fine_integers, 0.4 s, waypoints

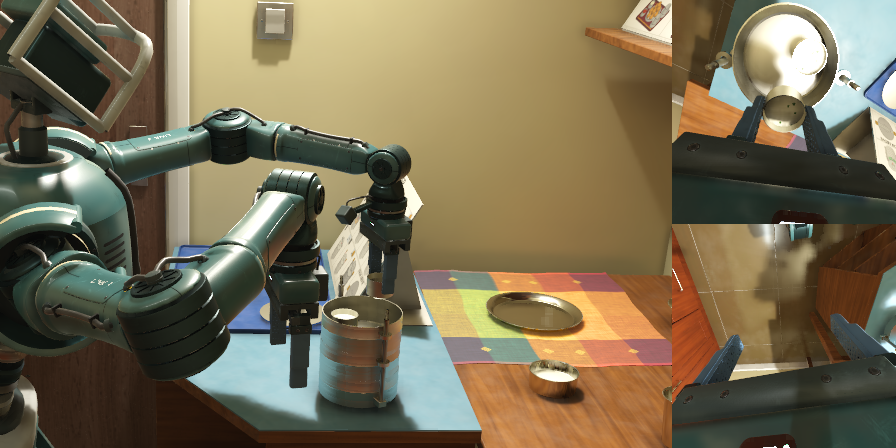R 333 -259 274, 1 1 -100, 0 100 1, 110. L 587 142 204, 0 0 -100, -11 99 0, 47. Base. Camera 91 -1306 797, 26 92 -31, 97 -26 5
33257,-25918,27448,-13,31361,103,11000,58690,14209,20380,1745,-31362,9,4697,0,0,0

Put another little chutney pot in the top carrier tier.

33240,-25907,27461,-14,31359,112,11000,58887,13912,19580,1730,-31403,27,3701,-14,22,-1
